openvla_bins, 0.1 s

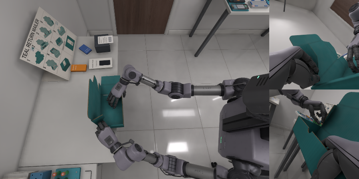R -106 78 911, -13 65 75, -58 57 -59, 96, tips 16 -8 123, 26 106 124, 5 106 125, -16 106 121, -39 101 104. L -177 196 751, -53 -31 79, 37 75 54, 4, tips 15 -37 124, 21 -57 125, 5 -54 124, -11 -40 66, -27 -38 60. Base. Camera 1667, 3 -40 -91

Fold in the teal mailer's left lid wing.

128 128 128 128 128 128 223 128 128 128 128 128 128 128 128 128 128 128 128 128 128 128 128 128 128 128 128 128 16 128 128 128 128 128 128 128 128 128 128 128 128 128 128 128 128 128 128
